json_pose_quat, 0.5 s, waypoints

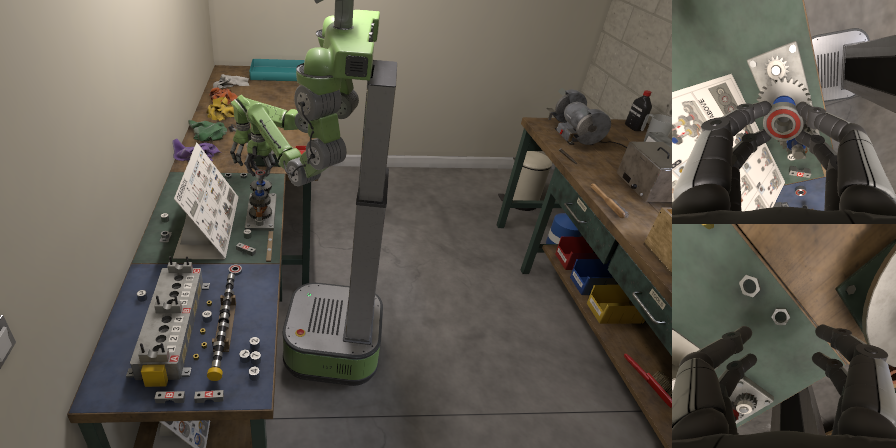R 473 -285 902, 0 0 -100, -50 -86 0, 71, tips 19 -43 146, 18 43 147, -18 43 147, -18 -42 147. L 343 -51 978, 0 -1 -100, -98 18 -1, 26, tips 19 20 146, 18 -22 146, -18 -22 146, -18 21 146. Base. Camera -120 1704 2023, 7 -81 -58, -99 -11 5
{"right": {"position": [0.473, -0.285, 0.902], "rotation": [0.002, 0.966, -0.260, 0.000], "gripper": 0.071, "thumb": [0.019, -0.043, 0.146], "index": [0.018, 0.043, 0.147], "middle": [-0.018, 0.043, 0.147], "ring": [-0.018, -0.042, 0.147]}, "left": {"position": [0.343, -0.051, 0.978], "rotation": [0.002, 0.640, -0.768, 0.006], "gripper": 0.026, "thumb": [0.019, 0.020, 0.146], "index": [0.018, -0.022, 0.146], "middle": [-0.018, -0.022, 0.146], "ring": [-0.018, 0.021, 0.146]}, "base": [0.000, 0.000, 0.000]}

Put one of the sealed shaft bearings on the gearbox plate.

{"right": {"gripper": 0.070}, "left": {"position": [0.343, -0.051, 0.955], "rotation": [0.005, 0.640, -0.769, 0.009], "gripper": 0.011, "thumb": [0.018, 0.002, 0.139], "index": [0.020, 0.004, 0.135], "middle": [-0.016, 0.003, 0.136], "ring": [-0.016, -0.003, 0.136]}}
